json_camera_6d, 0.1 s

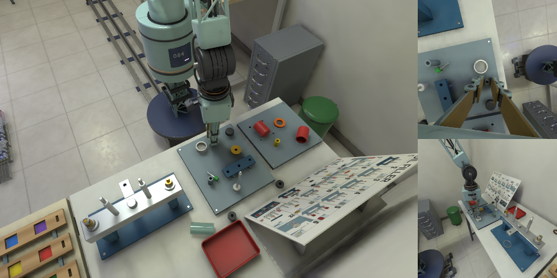R 12 -8 883, -1 55 84, -18 -82 54, 25. Base. Camera 764, 0 -56 -83
{"arm": {"position": [0.012, -0.008, 0.883], "rotation": [-0.983, 0.148, -0.108, -0.183, -0.822, 0.539], "gripper": 0.025}, "base": [0.000, 0.000, 0.000]}

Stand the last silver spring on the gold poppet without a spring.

{"arm": {"position": [0.013, -0.005, 0.888], "rotation": [-0.983, 0.149, -0.107, -0.183, -0.820, 0.542], "gripper": 0.025}, "base": [0.000, 0.000, 0.000]}
